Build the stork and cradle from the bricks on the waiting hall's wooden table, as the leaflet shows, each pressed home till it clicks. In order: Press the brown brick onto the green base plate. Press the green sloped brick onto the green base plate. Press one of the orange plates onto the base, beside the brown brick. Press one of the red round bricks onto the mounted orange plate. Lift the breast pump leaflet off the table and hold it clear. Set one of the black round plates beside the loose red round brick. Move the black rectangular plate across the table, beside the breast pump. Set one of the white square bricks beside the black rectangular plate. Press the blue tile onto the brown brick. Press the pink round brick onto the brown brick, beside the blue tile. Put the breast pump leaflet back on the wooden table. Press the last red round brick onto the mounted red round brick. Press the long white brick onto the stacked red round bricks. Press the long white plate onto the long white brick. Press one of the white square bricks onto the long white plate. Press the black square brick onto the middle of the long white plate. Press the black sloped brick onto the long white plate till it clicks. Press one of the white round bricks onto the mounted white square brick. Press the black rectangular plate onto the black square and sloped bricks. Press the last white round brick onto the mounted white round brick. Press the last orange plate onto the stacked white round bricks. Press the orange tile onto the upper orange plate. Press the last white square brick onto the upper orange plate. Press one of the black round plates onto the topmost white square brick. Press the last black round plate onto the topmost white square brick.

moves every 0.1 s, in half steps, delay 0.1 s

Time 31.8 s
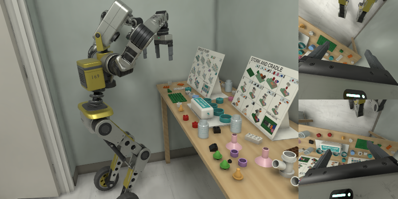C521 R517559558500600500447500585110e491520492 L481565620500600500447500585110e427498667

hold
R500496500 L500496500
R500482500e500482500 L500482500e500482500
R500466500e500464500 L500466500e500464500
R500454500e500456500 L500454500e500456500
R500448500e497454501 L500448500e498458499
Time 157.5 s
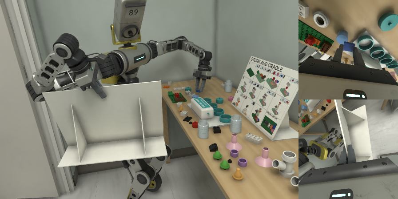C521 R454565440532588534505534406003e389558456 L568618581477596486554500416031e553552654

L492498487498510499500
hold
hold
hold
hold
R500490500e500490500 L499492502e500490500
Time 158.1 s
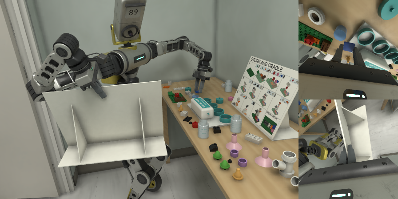C521 R454565440532588534505534406003e389558456 L567618578476596487547500412031e555552651

R500474500e500476500 L499476502e500474500
R499460502e500462500 L500462500e500460500
R499450502e503456497 L500452500e500456500
R500444500e504454495 L500446500e500456500
R500448500e503456497 L500452500e500458500
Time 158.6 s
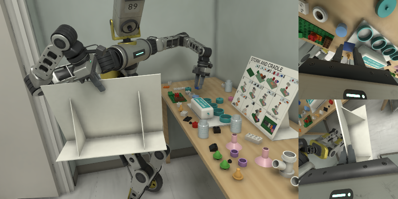C521 R454557440532588534505534406003e389550456 L566610578476596487547500412031e555544652

R500460500e500462500 L500460500e500462500
R500464500e500462500 L500464500e501462498
R500464500e500464500 L500466500e501464498
R500466500e500466500 L500468500e500468500
R500474500e497470503 L499476502e501470498
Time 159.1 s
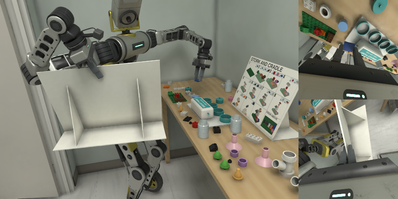C521 R454545440532588534505534406003e389539456 L566599578476596487547500412031e555533651

Re496480505 Le501478498
hold
hold
hold
hold
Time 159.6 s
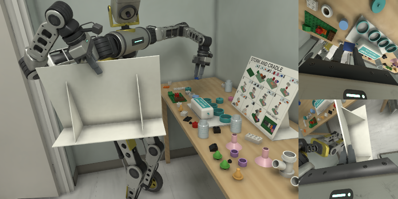C521 R454542440532588534505534406003e389535456 L566596578476596487547500412031e555529651

B500500503
B500500514
B500500531
R502498501 B500500547
B500500556
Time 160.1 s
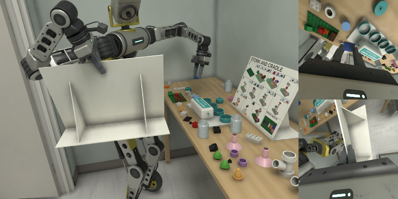C521 R459542440531588535510534406003e394535453 L565596582476596486551500414031e551529656

R502498501 L499500502 B500500554
B500500543
L500500500 B500500526
R498498499
R496498499 L501500498
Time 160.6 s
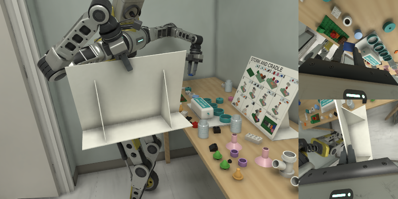C521 R481542442524588540525534409003e413535443 L561596601479596482565500424031e533529670

hold
hold
hold
L482526492500514500500
L460554480500530500500
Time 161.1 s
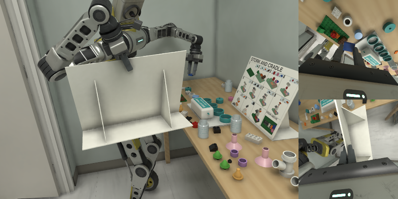C521 R480542442524588540525534409003e413535444 L561596600479596482565500424031e534529670

L446574473500540500500
L440582471500546500500
L446578473500544500500
L453568477498536499500
L465556484498528499500
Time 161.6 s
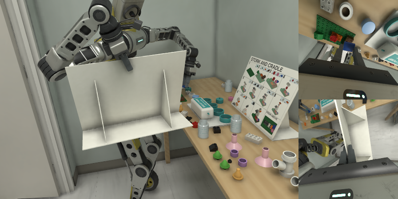C521 R480542442524588540525534409003e413535444 L547615593473596491534500406031e542535662

L476546490500524500500e520518473
L489536494500518500500e517512476
L495528496500512500500e512508483
L498516499501506498500
hold
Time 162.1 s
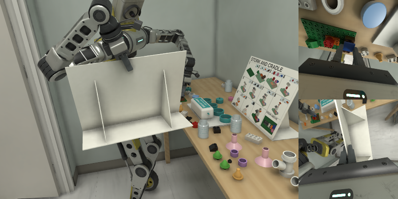C521 R480542442524588540525534409003e413535444 L541627591472596496514500401031e547540656

hold
hold
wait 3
L502502501
L504504501
hold
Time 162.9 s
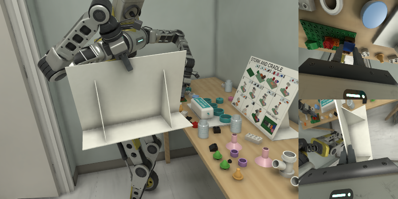C521 R480542442524588540525534409003e413535444 L542628591473596497513500401031e547540655

hold
hold
hold
hold
hold
hold
L498500499
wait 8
L500504500
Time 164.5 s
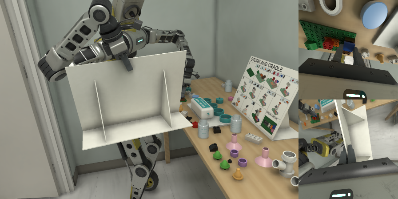C521 R480542442524588540525534409003e413535444 L542628591473596497513500401031e547540655

L500508500
L499510502
L499510502
L497514503
L497516503
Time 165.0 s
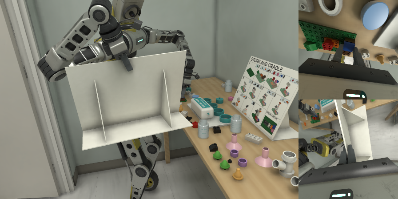C521 R480542442524588540525534409003e413535444 L542629591473596496513500401031e547541655

L497516503
L496516505
L496516505
hold
L497510503
L499504502
L499502502
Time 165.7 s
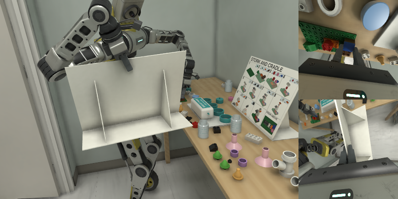C521 R480542442524588540525534409003e413535444 L542630591473596496513500401031e547541655

hold
hold
L500502500499500502515
hold
L500500500500500500500
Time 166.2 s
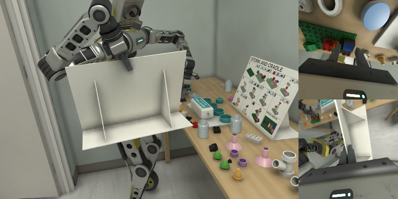C521 R480542442524588540525534409003e413535444 L541630591472596496513500401046e547541655

hold
L500500500
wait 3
L503470499501502498506
L511440498501504498500
L542432494501510492500
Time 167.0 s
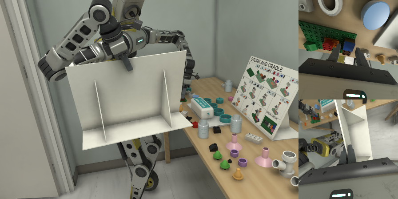C521 R480542442524588540525534409003e413535444 L542628591473596497512500401052e547541655

L577446486501516485500
L602470480501520484500e524480466
Re500500500 L615494479500522483500e531486454
L622506477500524483500
L622510477500524483500
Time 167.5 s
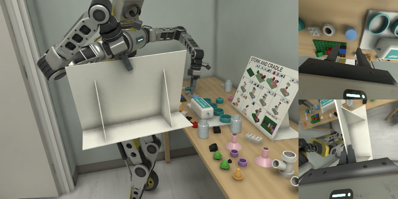C521 R480542442524588540525534409003e413535444 L563616587485599500497500400052e551534650

L620508476498522482500
L620510478496522480500
L622512479496522480500
L619514480496522482500
L606520482495520483500
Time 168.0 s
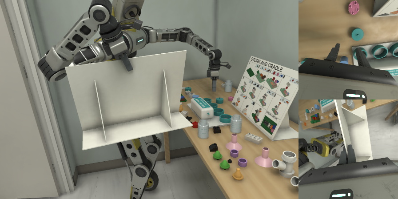C521 R480542442524588540525534409003e413535444 L596619580501600500476500403052e557537636

L592524485494518485500
L571528491496514488500
L551528494497510490500
L527520497498506493500
hold
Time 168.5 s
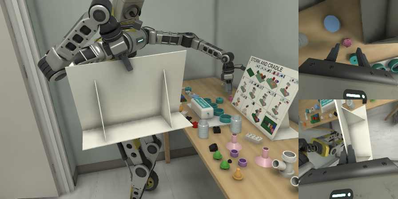C521 R480542442524588540525534409003e413535444 L618625577511599495462500408052e560544622

L502502501
hold
hold
hold
L499516502
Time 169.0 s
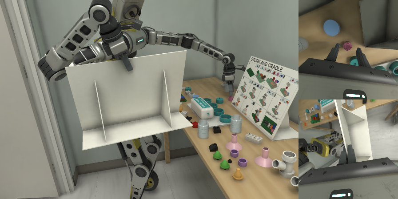C521 R480542442524588540525534409003e413535444 L619626577513599495461500408052e560545621

L499534504498500499500
L499540502
L500534500
L500524500
L500514500
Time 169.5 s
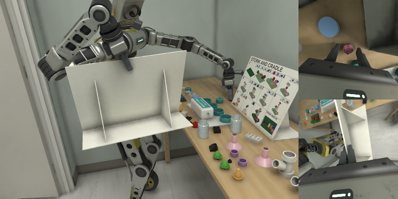C521 R480542442524588540525534409003e413535444 L619634577513599494461499408052e559549619

L500506500
hold
hold
L500500500500500500460
L500500500500500500460
L500500500500500500460
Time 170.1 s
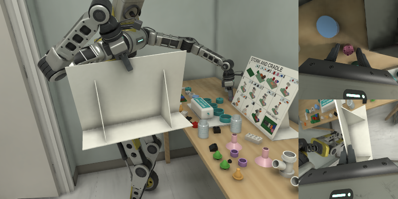C521 R480542442524588540525534409003e413535444 L619635577513599494461499408043e559550618

L500500500500500500490
L500500500500500500490
L500500500500500500490
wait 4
L497468501500504500500
L495434502500514500500
L482420504500544500500
L462428506500576500500e495450562
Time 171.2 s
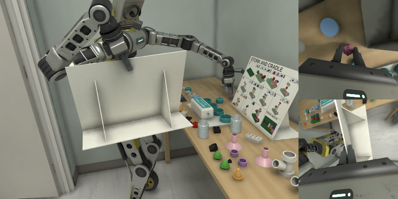C521 R480542442524588540525534409003e413535444 L619628577513599493457500410031e559546622

L442444509500590500500
L426464512499594502500
L417482513499594502500
L413494514500594500500
L411500513502594501500
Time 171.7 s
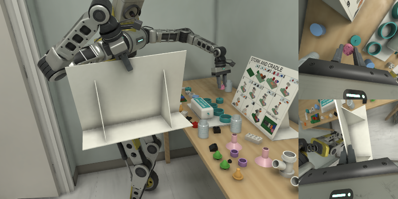C521 R480542442524588540525534409003e413535444 L603615580505599486405500468031e556537640

L411502513501594503500
L411504513499594502500e482494534
L410504515500594500500e483494530
L413502514500594500500e488492521
L411502513501594503500
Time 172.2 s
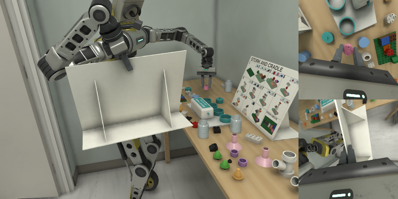C521 R480542442524588540525534409003e413535444 L578615583493599487416501554031e551536650

L411502513501592503500
L413504514500592500500
L413510514500594500500
L414516515502592501500
L420524512502588501500e508502490
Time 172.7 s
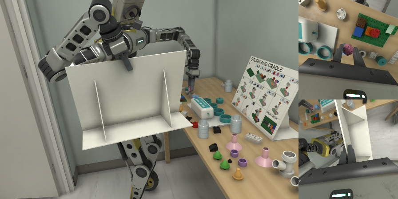C521 R480542442524588540525534409003e413536443 L554616587486599498488501599031e548536654

L428530511500584500500e510506484
L444532508500572500500
L456532506500556500500
L469528504499542502500
L478520503499532502500
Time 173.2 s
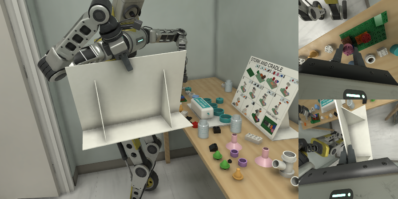C521 R480542442524588540525534409003e413535444 L537624590489599508556500583031e550539650

L489510500500518500500
hold
hold
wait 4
L501502503
L503504503
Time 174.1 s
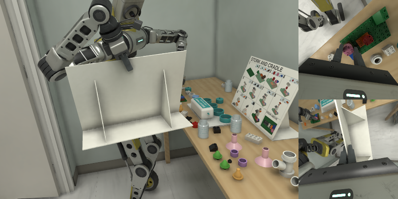C521 R480542442524588540525534409003e413535444 L534627590489599509568500573031e551540649

hold
hold
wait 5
L500502500
L500506500
L500508500
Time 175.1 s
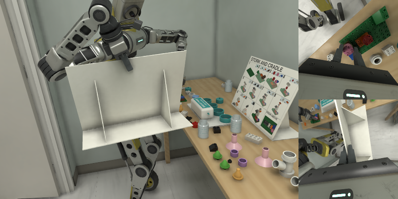C521 R480542442524588540525534409003e413535444 L534627590489599509568500573031e551541649

L499510502
L499512502
L499514502
L499514504
hold
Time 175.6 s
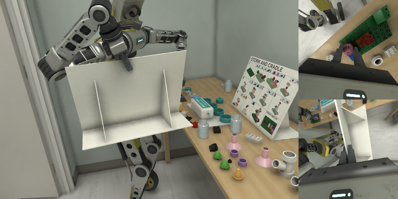C521 R480542442524588540525534409003e413535444 L534629590490599509568500573031e551541648

L499516504
L499514504
L499508502
L500502500
hold
hold
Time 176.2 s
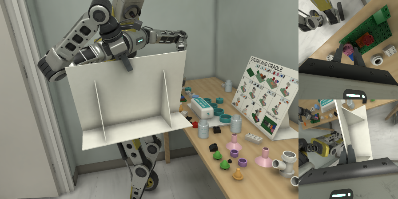C521 R480542442524588540525534409003e413535444 L534629590490599510568500573031e551541648

hold
L500502500500500500515
hold
hold
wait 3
L500488500
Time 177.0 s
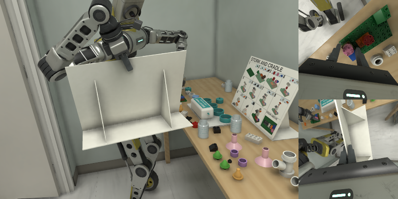C521 R480542442524588540525534409003e413535444 L534629590490599510568500573046e551542648

L500474500
L500456500
L499442502
L500434500
L500436500
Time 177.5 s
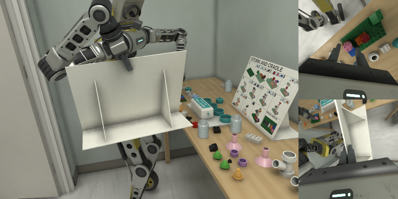C521 R480542442524588540525534409003e413535444 L534620590490599510568500573046e550537651

L500448500
L499462502e497476508
L500480500
hold
hold
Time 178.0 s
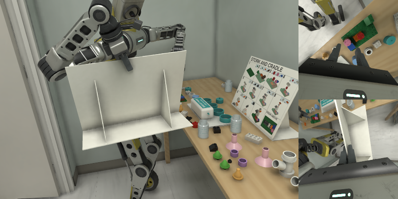C521 R480542442524588540525534409003e413535444 L534607590490599510568500573046e549531653

hold
hold
L498496499
L498488499501500503500e502486494
L496480501505500504500e506478487
L494472500507500505500e509468486
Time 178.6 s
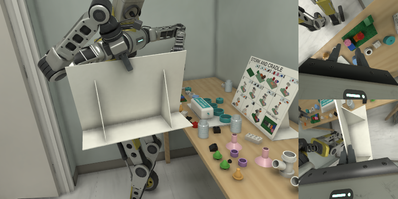C521 R480542442524588540525534409003e413535444 L534606590489599510568500573046e549529653

L493464502509500505500e508458482
L492456504511498504500e508452477
L489450507515498505500e506444477
L486444510517498506500e502434471
L483438513519494507500e495426471
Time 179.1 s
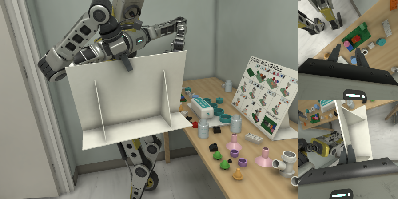C521 R480542442524588540525534409003e413535444 L532596591485597519568496574046e551518647

L480434516521492505500e490420469
L478430520524490504500e481416468
L476428521524488504500e472416471
L472428520525486502500e464418475
L467432520523482502500e456422474
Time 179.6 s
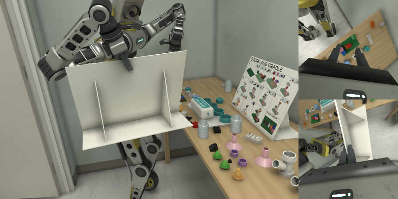C521 R480542442524588540525534409003e413535444 L526577596479591537562484577046e547496640

L466434518523480502500e450426478
L465438515521480501500e448432480
L466446512517480500500e447440482
L468452508515480499500e448450486
L469460504513482500500e453460488
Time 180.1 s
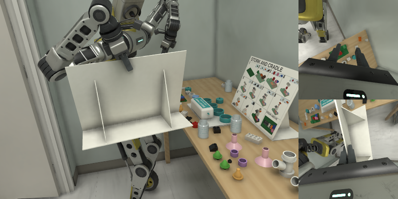C521 R480542442524588540525534409003e413535444 L517560600471582549548468582046e534476634

L474468502508484501500e459468490
R500498500 L480476502506488500500e467474493
L485484501504492499500e478484497
L491492501503494499500e488492498
hold
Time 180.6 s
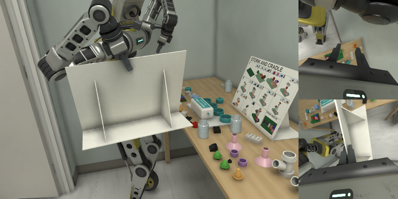C521 R480542442524588540525534409003e413535444 L511552601465578551536461585046e523468632

hold
hold
B500500502
B500500507
B500500514
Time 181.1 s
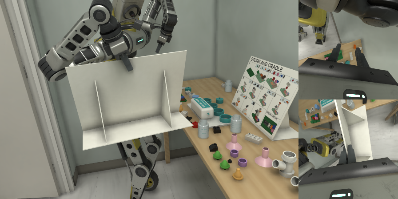C521 R481542442524588540526534410003e413535444 L510552601464578551535461585046e522468632

B500500521
B500500528
R502498501 B500500535
B500500542
B500500548
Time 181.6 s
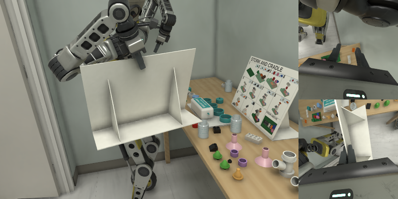C521 R493542445520588542535534413003e424535440 L506552606459578547526461588046e516468637

B500500553
B500500559
B500500564
L499500502 B500500568
B500500572
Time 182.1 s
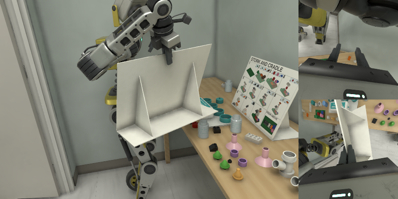C521 R518542455510588546553534422003e450535435 L495552615450578537506461592046e499468648

R501498503 B500500576
B500500579
B500500581
B500500582
B500500583
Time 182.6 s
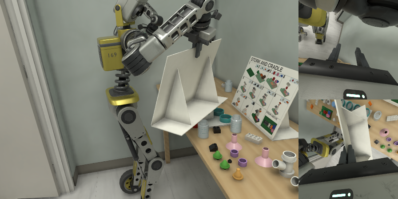C521 R547542477496588547574534441003e487535438 L478552623441578520479461590046e472468656

B500500584
B500500584
B500500583
B500500581
B500500580
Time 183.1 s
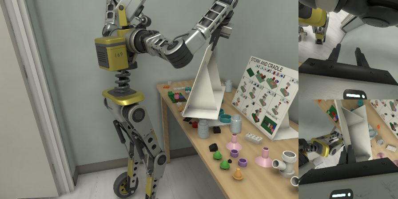C521 R569542509482588543588534467003e525535453 L458552626438578501452461578046e442468655

B500500577
B500500574
B500500570
B500500566
R501498498 B500500561
